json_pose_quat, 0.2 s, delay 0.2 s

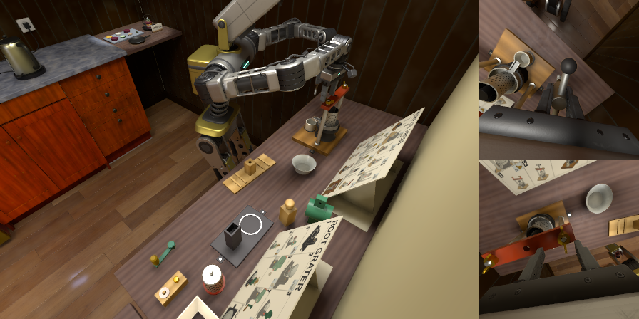R 462 51 282, 0 0 -100, -44 -90 0, 58. L 400 272 232, 0 0 -100, -14 99 0, 23. Base. Camera 452 -929 846, -27 64 -72, 94 35 -4
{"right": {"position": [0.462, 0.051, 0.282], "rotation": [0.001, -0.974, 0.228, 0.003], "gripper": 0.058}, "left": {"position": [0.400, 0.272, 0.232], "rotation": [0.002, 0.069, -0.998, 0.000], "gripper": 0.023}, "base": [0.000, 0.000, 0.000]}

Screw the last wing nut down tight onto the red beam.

{"right": {"position": [0.481, 0.087, 0.282], "rotation": [-0.001, -0.994, 0.111, 0.003]}, "left": {"position": [0.400, 0.272, 0.233], "gripper": 0.013}}
